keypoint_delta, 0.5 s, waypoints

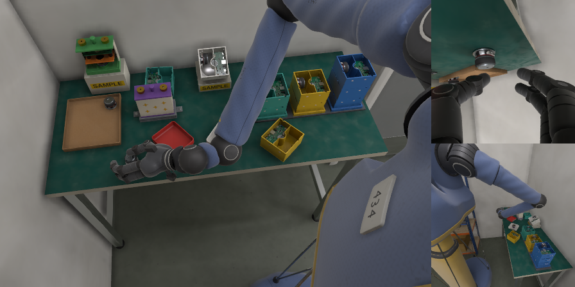R -290 917 506, -83 48 27, -41 -21 -89, 47, tips 0 -35 176, 15 34 178, -15 34 178. Base. Camera 980, -1 85 52, 100 1 0

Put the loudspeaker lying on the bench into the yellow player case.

R502509497493487499498491506t500500500i500500500m500500500
